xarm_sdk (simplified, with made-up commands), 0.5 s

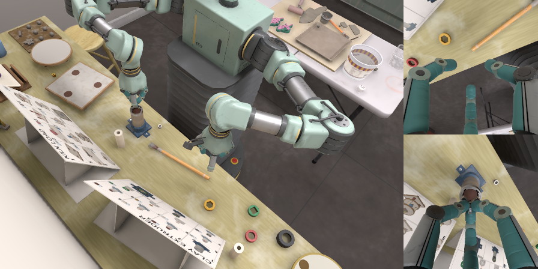R 417 -54 168, 0 0 -100, -33 94 0, 3, tips 0 -11 146, 8 4 146, -8 5 147. L 400 300 194, 0 0 -100, 8 -100 0, 52, tips 0 34 147, 29 -17 147, -30 -17 147. Base. Camera 807 523 989, -46 -32 -83, -68 73 10
right.set_servo_cartesian([416.5, -54.3, 167.8, 180.0, 0.2, -160.5])
right.set_gripper_position(20)
right.move_thumb(0.0, -10.8, 146.3)
right.move_index(7.9, 4.2, 146.5)
right.move_middle(-8.1, 4.5, 146.5)
left.set_servo_cartesian([400.4, 300.2, 194.5, 179.8, 0.0, 4.7])
left.set_gripper_position(312)
left.move_thumb(0.0, 34.1, 146.7)
left.move_index(29.5, -16.8, 146.9)
left.move_middle(-29.7, -16.8, 146.9)
base.move(0.0, 0.0, 0.0)

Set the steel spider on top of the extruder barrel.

right.set_servo_cartesian([417.0, -52.9, 133.6, 180.0, 0.1, -161.1])
right.set_gripper_position(0)
right.move_thumb(0.0, -6.2, 144.1)
right.move_index(1.6, 0.8, 143.2)
right.move_middle(-1.8, 1.1, 143.2)
left.set_servo_cartesian([400.5, 300.2, 194.4, 179.9, 0.0, 4.7])
left.set_gripper_position(311)
left.move_thumb(0.0, 33.5, 146.6)
left.move_index(29.6, -16.8, 146.8)
left.move_middle(-29.9, -16.7, 146.9)
